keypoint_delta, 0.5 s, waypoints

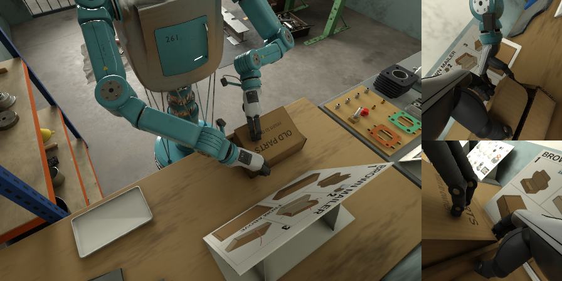R 117 672 399, 16 95 25, 94 -7 -35, 51, tips 15 14 124, 21 80 125, 4 79 125. L 125 619 510, 14 96 -24, -5 25 97, 64, tips 17 -5 125, 20 -85 125, 4 -84 125. Base. Camera 722, -2 80 61, 100 3 0

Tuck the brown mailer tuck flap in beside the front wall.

R500500500504500498496501502t500500500i501497501m500501501 L499511503506496482503500509t497493500i501504501m500500500 B500500500
